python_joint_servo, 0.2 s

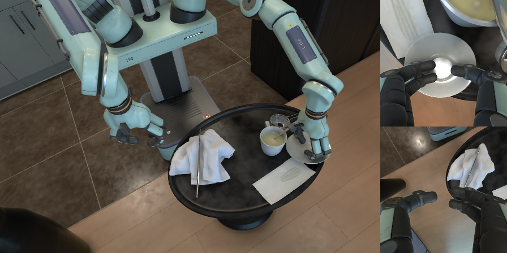R joints -3 49 -2 68 -41 83 -82, 696 -226 925, -8 3 -100, 36 93 0, 25, tips 0 -25 159, 15 23 160, -15 23 160. L joints 10 83 9 30 -51 72 -21, 821 294 685, 9 0 -100, -99 8 -9, 29, tips 0 26 158, 15 -25 160, -15 -25 160. Torso joints 480. Camera 1149 -163 1486, -61 11 -78, 37 92 -16
right.servo_j([-0.061, 0.847, -0.031, 1.195, -0.723, 1.441, -1.437])
right.gripper.move(0.025)
right.move_thumb(0.000, -0.025, 0.159)
right.move_index(0.015, 0.023, 0.160)
right.move_middle(-0.015, 0.023, 0.160)
left.servo_j([0.183, 1.450, 0.149, 0.531, -0.895, 1.252, -0.369])
left.gripper.move(0.029)
left.move_thumb(0.000, 0.026, 0.158)
left.move_index(0.015, -0.025, 0.160)
left.move_middle(-0.015, -0.025, 0.160)
torso.move(0.480)

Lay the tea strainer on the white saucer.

right.servo_j([-0.061, 0.847, -0.031, 1.193, -0.723, 1.442, -1.437])
right.move_thumb(0.000, -0.024, 0.159)
right.move_middle(-0.015, 0.022, 0.160)
left.servo_j([0.192, 1.449, 0.152, 0.535, -0.889, 1.280, -0.392])
left.gripper.move(0.032)
left.move_thumb(0.000, 0.028, 0.159)
left.move_index(0.015, -0.026, 0.161)
